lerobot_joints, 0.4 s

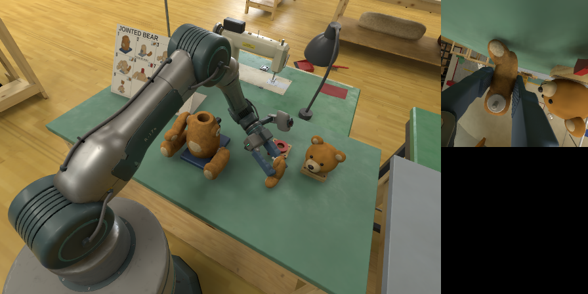R joints 27 60 88 -67 82 149, 406 -450 928, -65 -69 -32, 73 -68 -1, 40. Torso joints 214. Base. Camera -94 -281 1551, 65 6 -75, 17 -98 6
{"j1.pos": 27.4, "j2.pos": 60.2, "j3.pos": 88.1, "j4.pos": -66.9, "j5.pos": 82.1, "j6.pos": 149.1, "grip.pos": 45, "t1.pos": 214.5, "forward.pos": 0.0, "left.pos": 0.0, "turn_left.pos": 0.0}

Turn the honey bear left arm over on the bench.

{"j1.pos": 25.9, "j2.pos": 56.2, "j3.pos": 88.8, "j4.pos": -57.6, "j5.pos": 72.6, "j6.pos": 145.3, "grip.pos": 38, "t1.pos": 214.2, "forward.pos": -0.1, "left.pos": 0.0, "turn_left.pos": 0.0}
